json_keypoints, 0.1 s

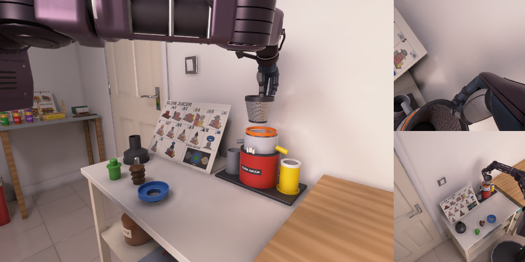R 554 -504 313, 0 1 -100, 98 -18 0, 0, tips 13 33 104, 18 43 106, 6 42 105, -10 38 103, -23 40 92. Base. Camera -184 -457 367, 94 24 -24, 24 -97 -2
{"arm": {"points": [554.2, -505.5, 433.2, 544.1, -502.2, 313.3, 563.8, -505.7, 313.2], "thumb": [13.5, 32.9, 103.7], "index": [18.5, 42.7, 105.7], "middle": [6.0, 42.3, 104.9], "ring": [-10.3, 38.3, 102.5], "little": [-23.5, 40.1, 91.9]}, "base": [0.0, 0.0, 0.000]}

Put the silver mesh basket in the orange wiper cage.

{"arm": {"points": [572.1, -521.8, 414.1, 561.9, -519.2, 294.2, 581.3, -524.1, 294.1], "thumb": [17.6, 64.5, 85.2], "index": [15.3, 21.2, 93.7], "middle": [3.9, 31.4, 98.8], "ring": [-10.2, 37.6, 102.4]}, "base": [0.0, 0.1, 0.000]}
